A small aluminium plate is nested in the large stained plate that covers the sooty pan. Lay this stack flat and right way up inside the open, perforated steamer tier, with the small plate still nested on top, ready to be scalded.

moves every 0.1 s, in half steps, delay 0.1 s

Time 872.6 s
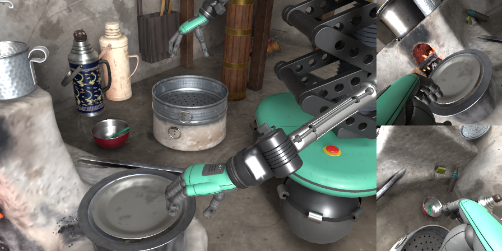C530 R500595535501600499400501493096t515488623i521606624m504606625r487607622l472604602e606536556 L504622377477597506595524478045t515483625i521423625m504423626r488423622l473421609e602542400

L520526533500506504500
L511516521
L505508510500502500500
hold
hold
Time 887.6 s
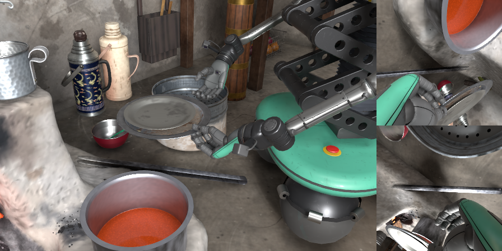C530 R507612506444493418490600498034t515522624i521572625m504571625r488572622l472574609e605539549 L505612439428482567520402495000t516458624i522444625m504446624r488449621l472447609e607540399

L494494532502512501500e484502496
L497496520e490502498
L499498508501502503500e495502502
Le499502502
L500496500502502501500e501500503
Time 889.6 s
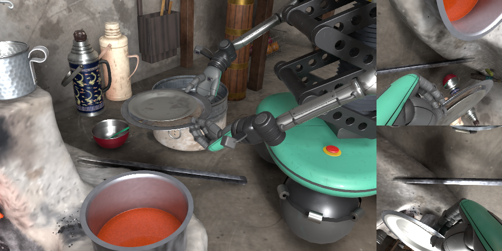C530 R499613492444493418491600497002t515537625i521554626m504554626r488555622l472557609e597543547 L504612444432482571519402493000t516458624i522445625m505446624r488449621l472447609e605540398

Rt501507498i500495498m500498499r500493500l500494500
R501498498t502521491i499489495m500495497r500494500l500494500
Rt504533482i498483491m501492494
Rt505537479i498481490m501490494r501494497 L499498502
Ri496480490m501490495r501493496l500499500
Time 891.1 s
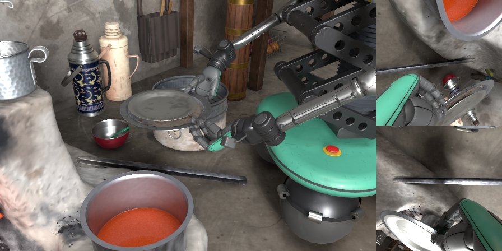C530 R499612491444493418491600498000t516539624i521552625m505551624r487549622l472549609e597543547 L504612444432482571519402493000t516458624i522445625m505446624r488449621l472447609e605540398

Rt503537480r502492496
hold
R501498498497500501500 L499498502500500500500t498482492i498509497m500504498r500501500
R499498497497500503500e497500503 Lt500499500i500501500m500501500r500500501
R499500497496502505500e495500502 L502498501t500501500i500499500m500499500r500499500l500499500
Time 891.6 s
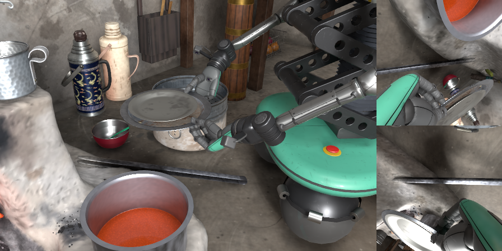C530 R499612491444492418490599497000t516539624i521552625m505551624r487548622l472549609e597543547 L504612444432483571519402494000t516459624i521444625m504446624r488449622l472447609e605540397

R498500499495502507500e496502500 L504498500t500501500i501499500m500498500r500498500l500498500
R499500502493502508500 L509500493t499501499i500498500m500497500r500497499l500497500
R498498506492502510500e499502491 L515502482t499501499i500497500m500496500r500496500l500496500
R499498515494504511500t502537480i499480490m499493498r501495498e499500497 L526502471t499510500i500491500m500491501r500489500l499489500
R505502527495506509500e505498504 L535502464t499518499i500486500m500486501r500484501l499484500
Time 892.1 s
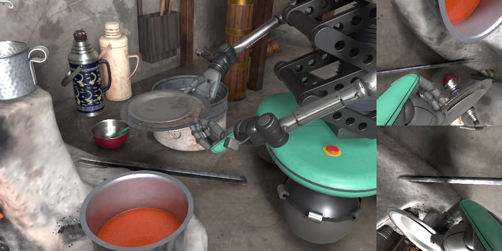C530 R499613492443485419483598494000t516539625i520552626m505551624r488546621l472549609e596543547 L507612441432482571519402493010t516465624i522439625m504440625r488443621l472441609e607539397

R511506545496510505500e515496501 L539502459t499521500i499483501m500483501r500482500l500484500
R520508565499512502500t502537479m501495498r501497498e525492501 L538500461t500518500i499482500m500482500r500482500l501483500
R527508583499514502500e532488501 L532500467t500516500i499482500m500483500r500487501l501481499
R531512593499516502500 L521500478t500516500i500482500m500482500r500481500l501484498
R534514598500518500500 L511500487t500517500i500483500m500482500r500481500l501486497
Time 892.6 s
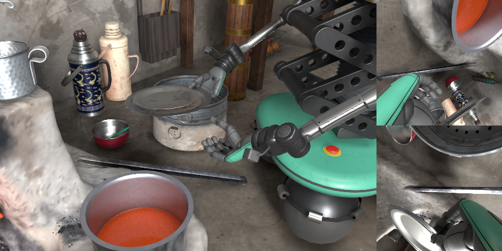C530 R504615510435484426481598496000t516539624i520552626m504550624r488545621l472549609e602541548 L515612432432482571519402493068t515494624i521410626m504412626r488415622l472411609e613536395

R535512601500518500500 L502498494t500515500i500487499m500483500r500483499l500488495
R534512603500518500500 Lt500513499i500493499m500488500r500487499l500490496
R535512601498518499500 Li500495499r500491500l499493497
R533512600500518500500 Lr500495500l499495498
R535514601500518500500
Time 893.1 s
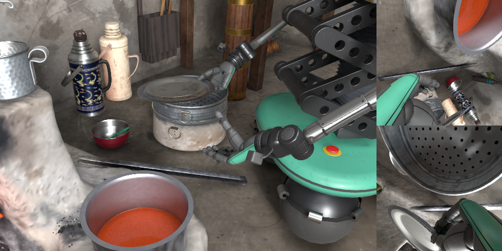C530 R512619536424486436482598500000t516539624i520553626m504551624r488545621l472549609e607538549 L516612431432482571519402493096t515512623i521394624m504394626r488393622l472397603e613536395

R533514600500516500500t501537479i499479489m500495498r500498499
R532514597500516500500
R528512592501516498500
R528514585501516496500t501537480i498480490r501496498
R524516579503514497500
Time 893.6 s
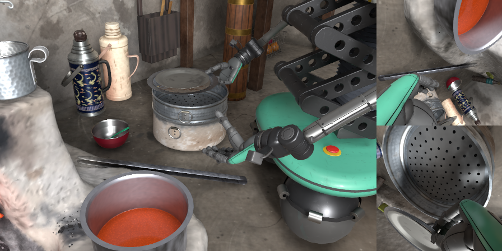C530 R520623561416489448485599504000t516539624i521552625m504551624r487547621l472549609e606537552 L516612431432482571519402493096t515512623i521395624m504394626r488393622l472395602e613536395

R519518574504514495500
R518518566504512495500
R517518562502512494500
R516516555502510494500
R510512547501508496500
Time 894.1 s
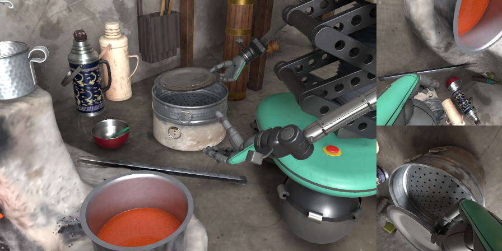C530 R524628578410496456491599508000t516539624i520553625m504551624r487546621l472549609e602538556 L516612431432482571519402493096t515512623i521395624m504394626r488393622l472395602e613536395

R509508533501506496500
R503504520
R503502510500502500500
Rt500537479i499479489m501496498
hold
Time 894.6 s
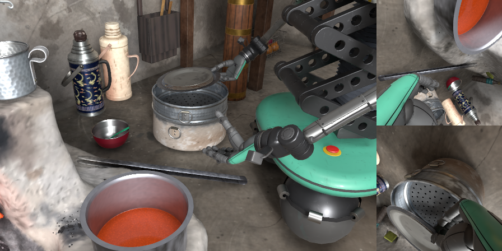C530 R525630583409498459494599510000t516539624i520553625m504551624r487546621l472549609e599538558 L516612431432482571519402493096t515512623i521395624m504394626r488393622l472395602e613536395

hold
R501498498502502501500
R503500499503502499500
R504504500505502498500
R504506500508502496500
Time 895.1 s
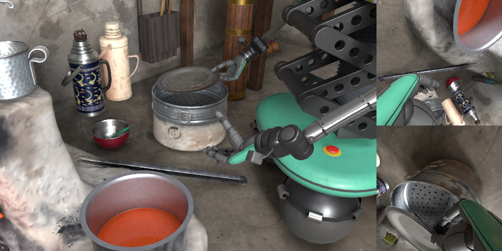C530 R526631583408501460495599512000t516539624i521553625m505551624r487547621l472549609e601538557 L516612431432482571519402493096t515512623i521395624m504394626r488393622l472395602e613536395

R504506500510502495500
R506506500511504493500
R504506500509504493500
R501506498507502492500
R496506499507500492500
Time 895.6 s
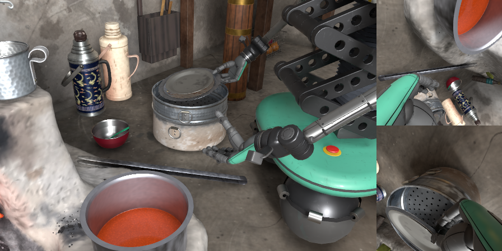C530 R527633583408510463503598521000t516539624i521553625m505551624r487547621l472549609e604537556 L516612431432482571519402493096t515512623i521395624m504394626r488393622l472395602e613536395

R494506500508498490500
R488506498506498489500
R488504498504496489500
R487502495504496489500
R487500495506498489500
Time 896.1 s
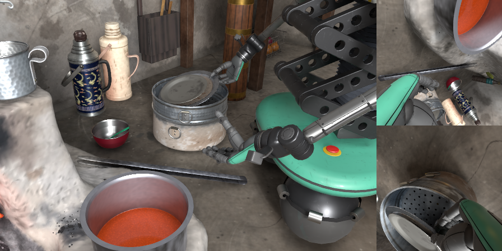C530 R524636583411522461513596527000t516539624i521553625m505551624r487547621l472549609e605535560 L516612431432482571519402493096t515512623i521395624m504394626r488393622l472395602e613536395

R484500496505498491500
R484500496505498491500
R484500496505496491500t499537479m500496499
R487498495505496491500
R491498496503498493500
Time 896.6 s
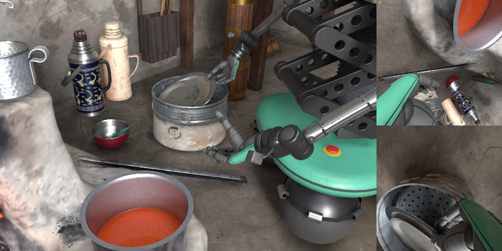C530 R521637582414533461521592532000t515539624i521553625m505551624r487547621l472549609e604531568 L516612431432482571519402493096t515512623i521395624m504394626r488393622l472395602e613536395

R493498495501500496500
R497498497501500498500
hold
hold
hold
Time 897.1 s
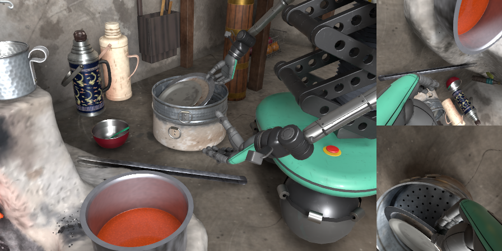C530 R520637581415536461523591534000t515539624i521552625m504551624r487547621l472549609e603530571 L516612431432482571519402493096t515512623i521395624m504394626r488393622l472395602e613536395

R496496499502500494500t499520492i499489496m500498500r501497499e485480533
R494496498503500486500t500501500i500499500m500499500r500499500e468462563
R496494500504500484500t500499500i500501500m500501500r500501500l500501500
R498494495503500482500t500499500i500501500m500502500r500503500l500502500e467468548
R492490493505500481500t499499499i500501499m500503499r500504500l500503500e485484524
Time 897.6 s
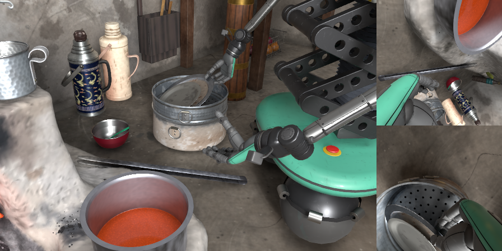C530 R520637581420546462533587536001t516537625i521555626m504552625r487548621l472550609e596523582 L516612431432482571519402493096t515512623i521395624m504394626r488393622l472395602e613536395

R489490494506500479500t499498500i500501499m500503500r500504500l500504500
R489492496510502474500t500492500i500508499m500509500r500510500l500510500
R484490492512502468500t500487500i500516499m500514501r500515500l499518500
R478492490514504463500t500484500i500521498m500514500r500518500l500519500
R474498488514504463500t500483500i500523497m500518500r501517500l499519500
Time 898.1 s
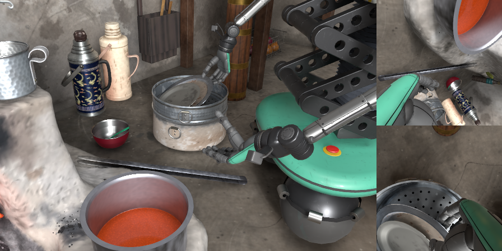C530 R517635579434567468553573543030t515525625i521572625m504568625r487565621l472569610e595525580 L516612431432482571519402493096t515512623i521395624m504394626r488393622l472395602e613536395

R474510488513504464500t500482500i500518500m500521500r500521500l500519500
R478518490511504466500t500482500i500513502m500520500r500522500l500518498
R483526494510504467500t500482500i500508502m500521499r501520500l501516496
R488530498509504469500t500484499i500509501m500518499r501518499l501514495
R494536500507504475500t500486498i500513498m500513500r500512500l500512494
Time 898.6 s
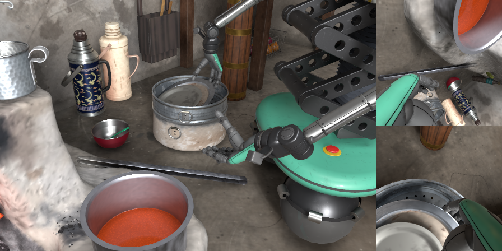C530 R513641578455587478573550547088t515497625i521598625m504600625r488598622l472597606e581533575 L516612431432482571519402493096t515512623i521395624m504394626r488393622l472395602e613536395

R496536500504504478500i500510497r499507500l500507496
R501534503501504485500i500506498r499505500
R502530505498504493500i500501499r500503500
R506528507i500497501
R507526505498502499500i500494502
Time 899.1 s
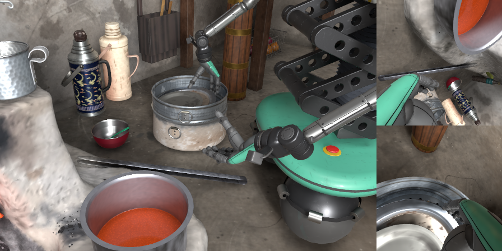C530 R513649580464591480579541545096t515488623i521609622m504607625r487607621l472601604e571537568 L516612431432482571519402493096t515512623i521395624m504394626r488393622l472395602e613536395

R509524504i500491503
R509520504i500490503
R507516505i500490503
R504512501i500490503
Ri500491503
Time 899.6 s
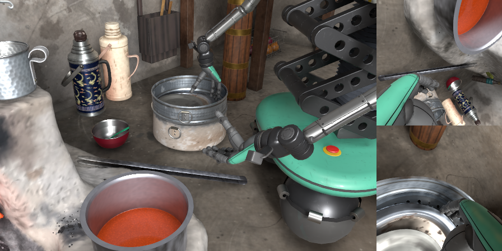C530 R515655581464591480580541544096t515488623i521601625m504606625r488607621l472601604e568538565 L516612431432482571519402493096t515512623i521395624m504394626r488393622l472395602e613536395

R500502500i500492502
R498498499i500493501
R498496499i500494501
R498488499
R498480499m499501500
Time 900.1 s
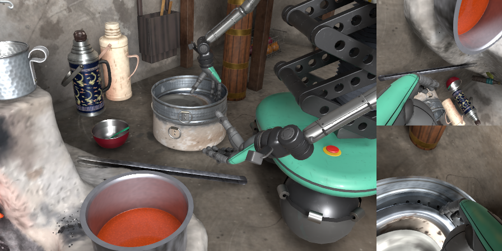C530 R516654581465591480580541544096t515488623i521600626m504606625r488607621l472602604e569538566 L516612431432482571519402493096t515512623i521395624m504394626r488393622l472395602e613536395

R496472499
R496470499i500493501
R496476499
R496488499i500493502m501500500
hold
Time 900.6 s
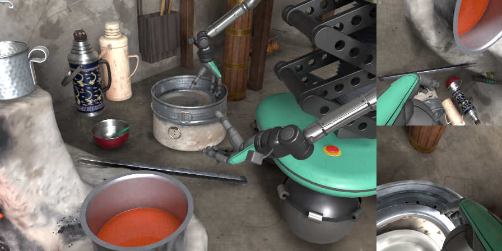C530 R515649580465591480580540544096t515488623i521599626m504607625r488607621l472602604e573537569 L516612431432482571519402493096t515512623i521395624m504394626r488393622l472395602e613536395

Ri500492502
hold
Ri500492501
Ri500493501
Ri500494501
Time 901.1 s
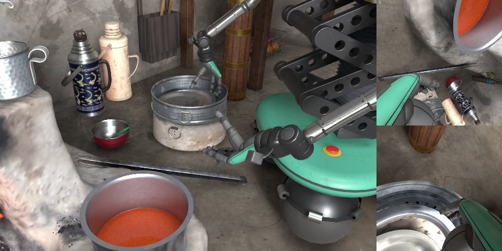C530 R515649581465591480580540544096t515488623i521599626m504607625r488607621l472602604e573537569 L516612431432482571519402493096t515512623i521395624m504394626r488393622l472395602e613536395

Ri500493502
hold
hold
hold
Ri500493501
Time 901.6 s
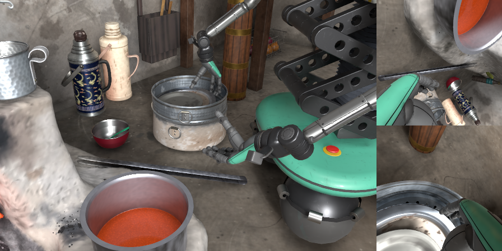C530 R515649581465591480580540544096t515488623i521600626m504607625r488607621l472602603e573537569 L516612431432482571519402493096t515512623i521395624m504394626r488393622l472395602e613536395

Ri500494501
hold
hold
hold
hold
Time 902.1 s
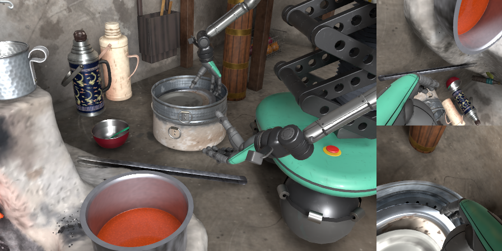C530 R515649581465591480580540544096t515488623i521600626m504607625r488607621l472603603e573537569 L516612431432482571519402493096t515512623i521395624m504394626r488393622l472395602e613536395

hold
hold
hold
hold
hold
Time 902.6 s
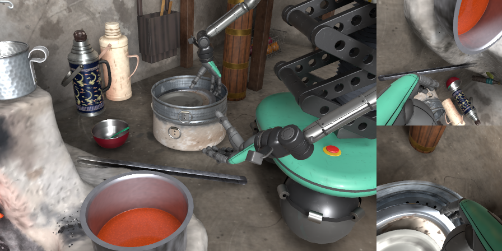C530 R515649581465591480580540544096t515488623i521600626m504607625r488607621l472603603e573537569 L516612431432482571519402493096t515512623i521395624m504394626r488393622l472395602e613536395

hold
Ri499493501
hold
hold
hold
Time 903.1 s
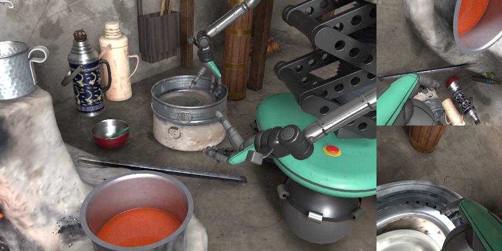C530 R515649581465591480580540544096t515488623i520599626m504607625r488607621l472603603e573537569 L516612431432482571519402493096t515512623i521395624m504394626r488393622l472395602e613536395

Ri500493502
Ri500492502
Ri501491502
Ri501492502
hold
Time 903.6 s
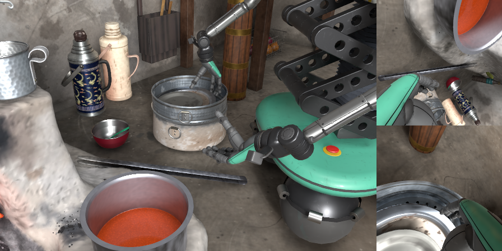C530 R515649581465591480580540544096t515488623i521599626m504607625r488607621l472603603e573537569 L516612431432482571519402493096t515512623i521395624m504394626r488393622l472395602e613536395

hold
hold
Ri500493501
hold
Ri500494501
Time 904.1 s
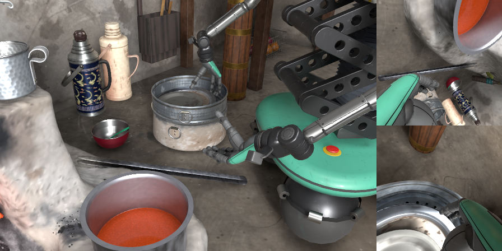C530 R515649581465591480580540544096t515488623i521599626m504607625r488607621l472603603e573537569 L516612431432482571519402493096t515512623i521395624m504394626r488393622l472395602e613536395

hold
hold
hold
hold
hold
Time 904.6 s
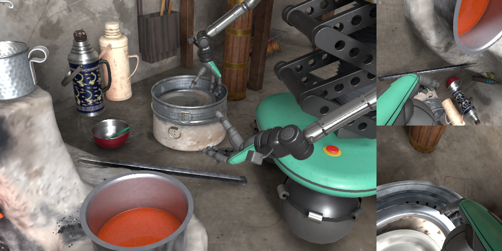C530 R515649581465591480580540544096t515488623i521599626m504607625r488607621l472603603e573537569 L516612431432482571519402493096t515512623i521395624m504394626r488393622l472395602e613536395

Ri500493501
hold
Ri499492502
Ri499491502
Ri500491502
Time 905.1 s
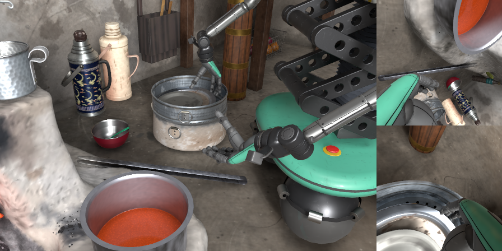C530 R515649581465591480580540544096t515488623i520599626m504607625r488607621l472603603e573537569 L516612431432482571519402493096t515512623i521395624m504394626r488393622l472395602e613536395

Ri500492501
hold
hold
Ri500491502
hold
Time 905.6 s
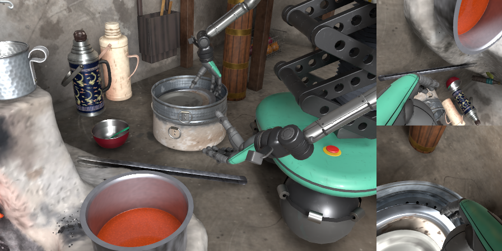C530 R515649581465591480580540544096t515488623i520598626m504607625r488607621l472603603e573537569 L516612431432482571519402493096t515512623i521395624m504394626r488393622l472395602e613536395

hold
Ri500493501
hold
hold
Ri501493502
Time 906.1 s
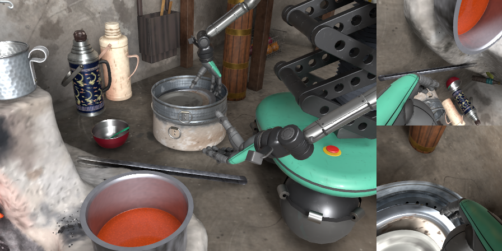C530 R515649581465592480580540544096t515488623i520598626m504607625r488607621l472603603e573537569 L516612431432482571519402493096t515512623i521395624m504394626r488393622l472395602e613536395

hold
hold
hold
Ri500493501
hold
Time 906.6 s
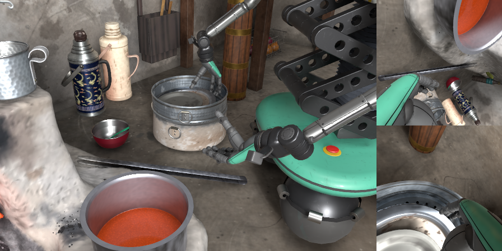C530 R515649581465592480580540544096t515488623i521599626m504607625r488607621l472603603e573537569 L516612431432482571519402493096t515512623i521395624m504394626r488393622l472395602e613536395

Ri500494501
hold
Ri500493501
hold
Ri499493502
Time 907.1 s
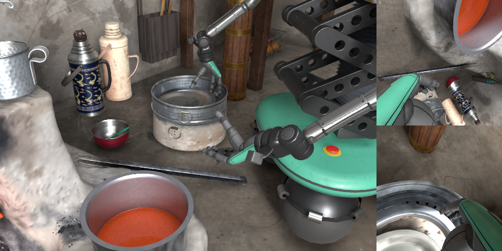C530 R515649581465591480580540544096t515488623i521599626m504607625r488607621l472603603e573537569 L516612431432482571519402493096t515512623i521395624m504394626r488393622l472395602e613536395

hold
Ri499492502
Ri500492501
hold
Ri500494501
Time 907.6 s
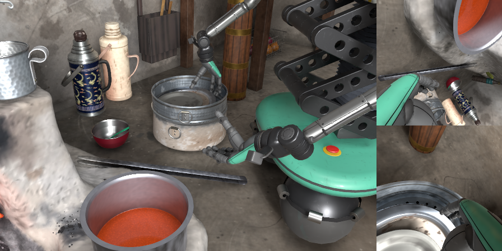C530 R515649581465591480580540544096t515488623i520599626m504607625r488607621l472603603e573537569 L516612431432482571519402493096t515512623i521395624m504394626r488393622l472395602e613536395

Ri500493502
Ri500494501
hold
hold
Ri501492502
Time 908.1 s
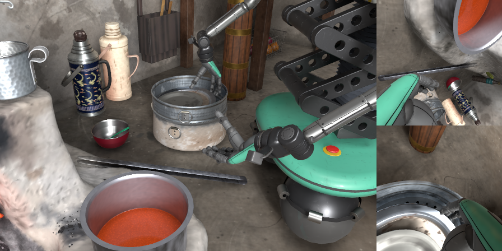C530 R515649581465591480580540544096t515488623i520599626m504607625r488607621l472603603e573537569 L516612431432482571519402493096t515512623i521395624m504394626r488393622l472395602e613536395

Ri501493502
hold
hold
hold
hold
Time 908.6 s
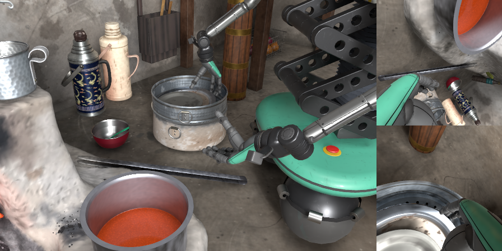C530 R515649581465591480580540544096t515488623i521599626m504607625r488607621l472603603e573537569 L516612431432482571519402493096t515512623i521395624m504394626r488393622l472395602e613536395

hold
Ri500493501
hold
hold
Ri499493502
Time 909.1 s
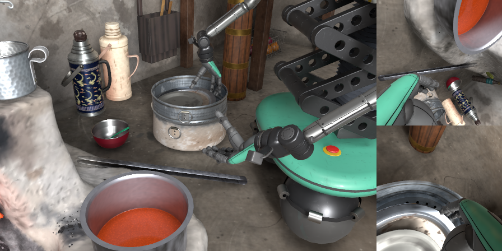C530 R515649581465591480580540544096t515488623i521599626m504607625r488607621l472603603e573537569 L516612431432482571519402493096t515512623i521395624m504394626r488393622l472395602e613536395

hold
hold
Ri500492501
Ri500493501
Ri500494501
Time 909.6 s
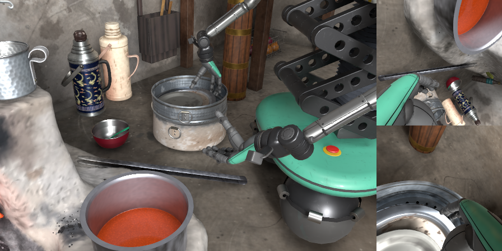C530 R515649581465591480580540544096t515488623i520599626m504607625r488607621l472603603e573537569 L516612431432482571519402493096t515512623i521395624m504394626r488393622l472395602e613536395

Ri500495501
hold
hold
hold
Ri501493501
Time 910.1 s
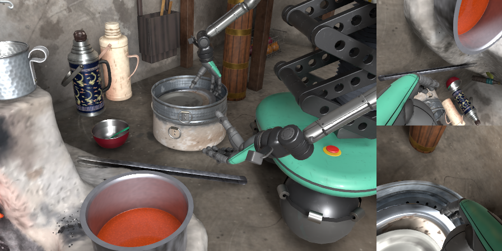C530 R515649581465591480580540544096t515488623i520600626m504607625r488607621l472603603e572537569 L516612431432482571519402493096t515512623i521395624m504394626r488393622l472395602e613536395

hold
Ri500492502
Ri500490503
Ri500491502
Ri500492501
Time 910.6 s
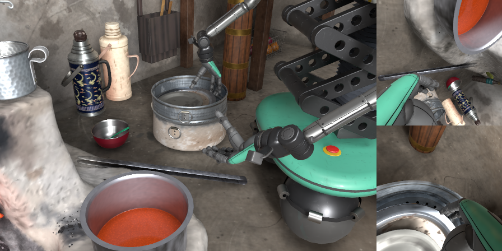C530 R516649581465592480580540544096t515488623i521599626m504607625r488607621l472603603e573537569 L516612431432482571519402493096t515512623i521395624m504394626r488393622l472395602e613536395

Ri500494501
Ri500497500
Ri500499500
Ri500501499
Ri500503499m499500500
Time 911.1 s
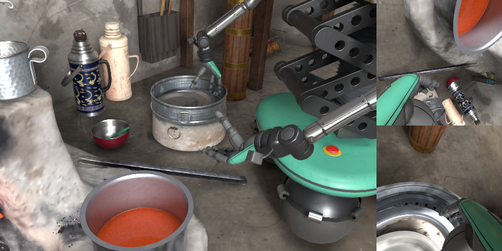C530 R515649581465592480580540544096t515488623i521597627m504606626r488607621l472603603e572537569 L516612431432482571519402493096t515512623i521395624m504394626r488393622l472395602e613536395

Ri501504499
Ri501506498
Ri501506498
Ri500506498
R502500501i500506498
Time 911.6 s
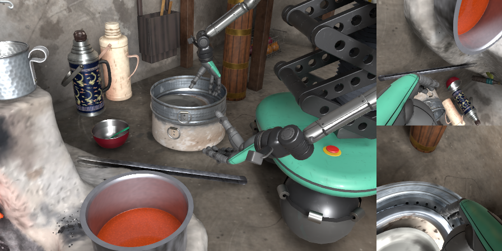C530 R515649580464591480580541544096t515488623i521601626m504606626r488607621l472603603e572537569 L516612431432482571519402493096t515512623i521395624m504394626r488393622l472395602e613536395

hold
hold
hold
hold
Ri500503499
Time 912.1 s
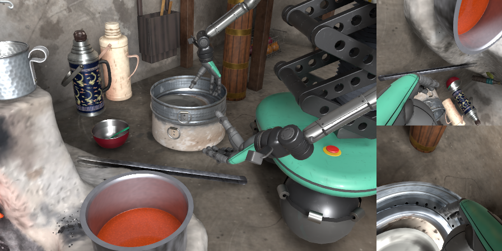C530 R515649580464591480580541544096t515488623i521603625m504606626r488607621l472603603e572537569 L516612431432482571519402493096t515512623i521395624m504394626r488393622l472395602e613536395

hold
hold
hold
hold
hold
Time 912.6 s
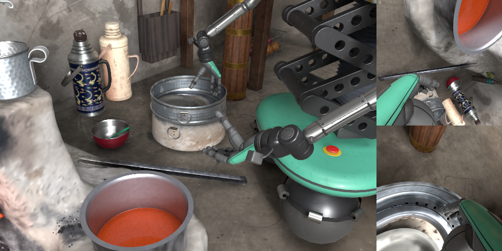C530 R515649580464591480580541544096t515488623i521605625m504606626r488607621l472603603e572537569 L516612431432482571519402493096t515512623i521395624m504394626r488393622l472395602e613536395

hold
hold
hold
R500504500501500498500
R498510499501502496500
